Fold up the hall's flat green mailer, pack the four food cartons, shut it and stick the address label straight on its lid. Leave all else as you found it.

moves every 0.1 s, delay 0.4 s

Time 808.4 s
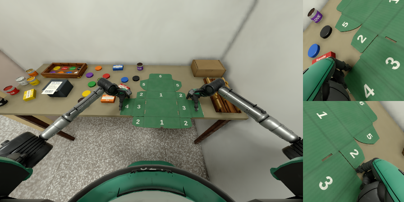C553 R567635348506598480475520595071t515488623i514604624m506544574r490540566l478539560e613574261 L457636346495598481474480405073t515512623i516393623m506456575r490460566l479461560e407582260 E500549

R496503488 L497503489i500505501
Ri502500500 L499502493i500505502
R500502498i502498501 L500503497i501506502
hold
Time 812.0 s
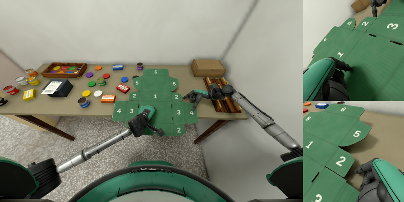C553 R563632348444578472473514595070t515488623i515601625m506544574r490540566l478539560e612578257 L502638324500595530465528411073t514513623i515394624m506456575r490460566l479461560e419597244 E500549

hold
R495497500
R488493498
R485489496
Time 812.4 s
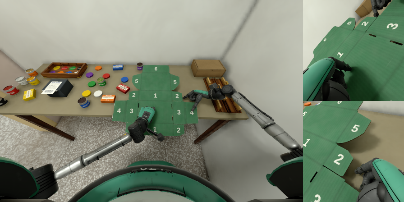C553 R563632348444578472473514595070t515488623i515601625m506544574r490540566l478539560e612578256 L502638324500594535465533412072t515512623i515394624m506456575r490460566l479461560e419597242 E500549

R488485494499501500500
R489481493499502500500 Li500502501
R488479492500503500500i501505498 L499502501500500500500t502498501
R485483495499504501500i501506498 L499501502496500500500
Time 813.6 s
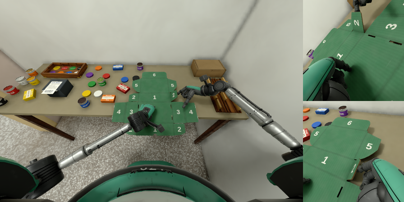C553 R544622347439574470482524596072t515488623i515606623m506544574r490540566l478539560e611578259 L502638325500599510465510407073t516514622i515396624m506456575r490460566l479461560e421596250 E500549

R478518500502496485500i501501500 Li502508502
R487515501502497490500i501499500e490500511 Lt500494501
R495508500 Lt499495501i501508502
R500502500500500499500i500499501 L499504499t499495501i501508502
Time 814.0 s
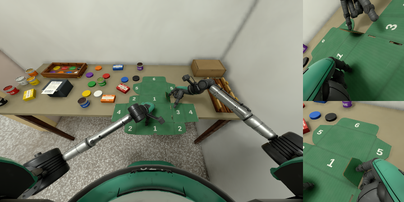C553 R533628348454583468484527595074t515488623i515609623m506544574r490540566l478539560e603580267 L502638325501600501465501406071t516513623i515398624m506456575r490460566l479461560e423595253 E500549

R500502499i500499501 Li501508502
Li501509502
Ri499498501
Ri499498501
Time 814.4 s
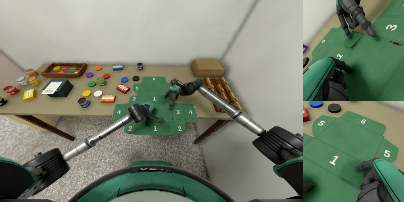C553 R530632349462587470484526595073t515488623i516608623m506544574r490540566l478539560e601580270 L502638325501600502465502406069t516512623i516400625m506456575r490460566l479461560e422595253 E500549

Ri499498501
Ri499497501
hold
Lt499497501
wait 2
Ri499497501
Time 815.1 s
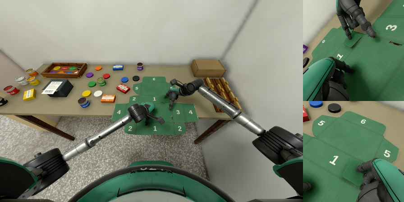C553 R529632349462588470484526595072t515488623i515606624m506544574r490540566l478539560e600580270 L502638325501600502465502406069t515512623i516401625m506456575r490460566l479461560e422595253 E500549

hold
R501497499t500503501i499495502 Lt499497500
R501477499t500509501i500491502
R502458498t500512501i500488501
R507457492499498502500t500511500i500487500 Lt499496501i500508502
R513467482498496505500t500511500i500489500
R521481470498495509500t500513500i500488500
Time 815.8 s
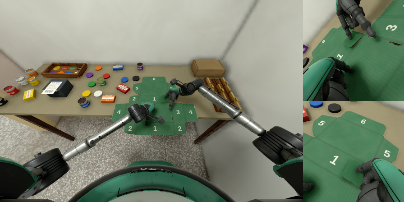C553 R529628348462587469484527595066t515491624i515601625m506544574r490540566l478539560e601579270 L502637325501600502465502406068t515512623i516401625m506456575r490460566l479461560e422595253 E500549

R527493462497495511500t500514500i500488500 Lt500497500
R530503458498495512500t500506500i500495500r500500499 Li501506501
R530509457499497512500t501521497i502480497m500500497r500500497l501500498
R530516457500500511500t500502500i500498500m500499500r500501500l501500500 Lt501497501i501505501
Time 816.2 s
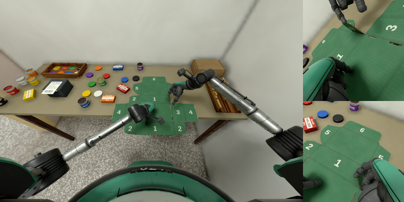C553 R535614341458584466478527594043t515506624i515585626m506544574r490540566l478539560e610574264 L502637325501600502465502406067t515511623i515402626m506456575r490460566l479461560e423595253 E500549

R529521458501503510500t500502500i500497500m500500501r500500501
R529524459502504510500t499493501i499508501l500500501
R527524460502504510500e517457475
R524526465502504508500
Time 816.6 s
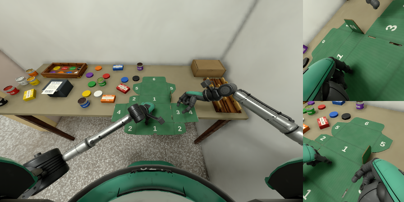C553 R549618320445575464471522593021t516522624i516571625m506543573r490540565l479539559e624565245 L502637325501600502465502406067t515510623i515401626m506456575r490460566l479461560e422595253 E500549

R518528471501503506500
R511531478501502505500
R505532484502502503500
R500532490502502502500
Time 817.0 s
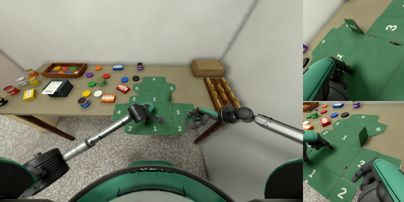C553 R559627307434569470473516595028t515517624i515576625m506544575r490540566l479539560e632549234 L502637325501600502465502406066t515509623i515401625m506456575r490460566l479461560e422595253 E500549

R497530494502501501500 Lt501499500
R497518497
Lt501498500
Lt501498500
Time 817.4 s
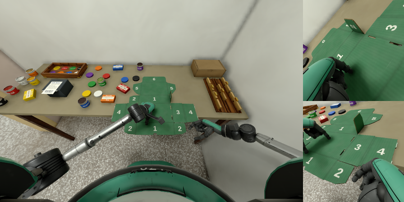C553 R562640300430566474476512596029t515517624i515577625m506544575r490540566l479539560e628559225 L502637325501600502465502406066t515509623i515401626m506456575r490460566l479461560e422595253 E500549

hold
hold
Li500506501
hold
hold
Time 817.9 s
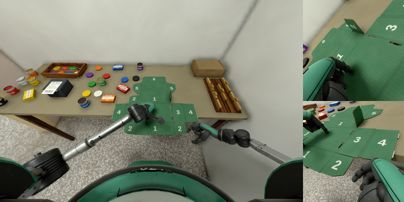C553 R561645299430567475476511596029t515517624i515577625m506544575r490540566l479539560e626563223 L502637325501600502465502406066t515510623i515401625m506456575r490460566l479461560e422595253 E500549

R493495500
R487488501499499499500e507488509
R488483501498497498500e510481515
R492480503497495498500 Li501507501
R492477504496492497500 Li501507502
R490475505495489495500 Li501507502
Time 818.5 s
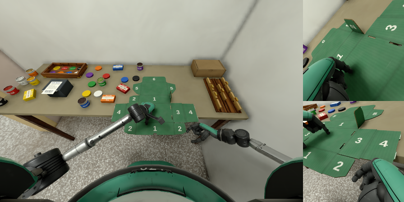C553 R558642299430567474476512596029t515517624i515577625m506544575r490540566l479539560e627561225 L502637325501600502465502406066t515510623i515401625m506456575r490460566l479461560e422595253 E500549

R484474505494487493500 Li501507502
R478476505494487492500i500503500 Lt502499500
R473481503498489491500i500503500
R471487502502489490500 Li501506501
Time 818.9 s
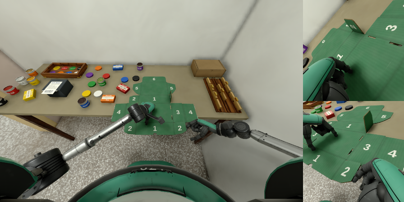C553 R555633300437569463466518592027t515517624i515574625m506544575r490540566l479539560e630553233 L502637325501600502465502406065t515509623i515402626m506456575r490460566l479461560e422595253 E500549

R470495500505489489500
R471502500506489488500 Li500505501
R474508499507489488500
R477513500508490487500
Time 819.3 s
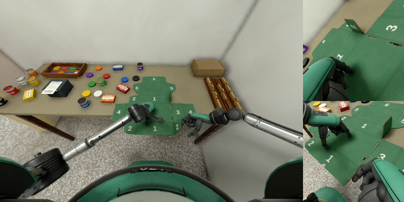C553 R544625300457576452453527584029t515516624i515577625m506544575r490540566l479539560e629558239 L502637325501600502465502406065t516509622i515402626m506456575r490460566l479461560e422595253 E500549

R482517500508491488500i501501501 Li501505501
R486517500507492491500 Li501504501
R492511500504495495500
hold
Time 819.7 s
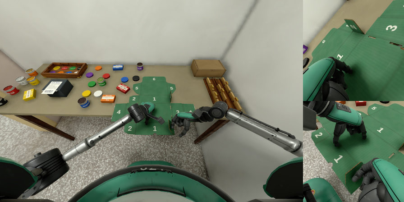C553 R535628300477586455446527580029t515516624i515577625m506544575r490540566l479539560e622570245 L502637325501600502465502406065t516509622i515402626m506456575r490460566l479461560e422595253 E500549

hold
hold
Ri499500499
Li501503500
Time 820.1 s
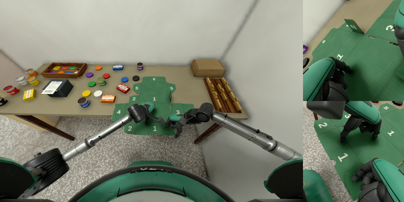C553 R531633300488590459442527577029t515516624i516577626m506544575r490540566l479539560e618575248 L502637325501600502465502406065t516509622i515402626m506456575r490460566l479461560e422595253 E500549

hold
Lt502499500
hold
Li500505502
Li500507502
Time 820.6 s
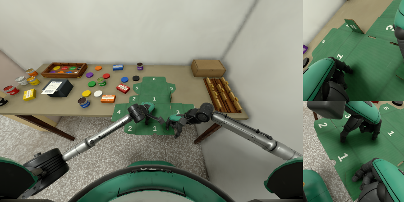C553 R531633300487590459442527577029t515516624i515577625m506544575r490540566l479539560e618575248 L502637325501600502465502406065t516509622i515401625m506456575r490460566l479461560e422595253 E500549

Lt503499501
Li501506501
Ri499501501
Li501505501
Lt502499500
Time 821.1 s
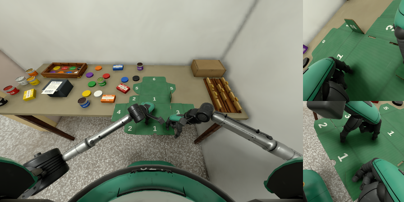C553 R531633300487590459442527577029t515516624i515577625m506544575r490540566l479539560e618575248 L502637325501600502465502406065t516509622i515402626m506456575r490460566l479461560e422595253 E500549

Ri500501500
hold
Lt503499500
Lt502499500
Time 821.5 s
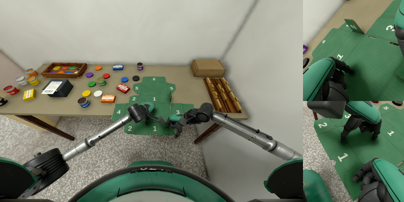C553 R531633300487590459442527577029t515516624i514577626m506544575r490540566l479539560e618575248 L502637325501600502465502406065t517509623i516402626m506456575r490460566l479461560e422595253 E500549

Ri500501500
Li500506501
hold
hold
hold
Li501507501
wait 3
Li500507502
Ri500501499
hold
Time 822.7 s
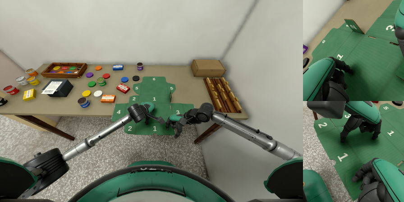C553 R531633300487590459443527577029t515516624i515577626m506544575r490540566l479539560e618575248 L502637325501600502465502406065t517509622i515402625m506456575r490460566l479461560e422595253 E500549

Li501507501
Li501506501
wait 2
Ri500501501
hold
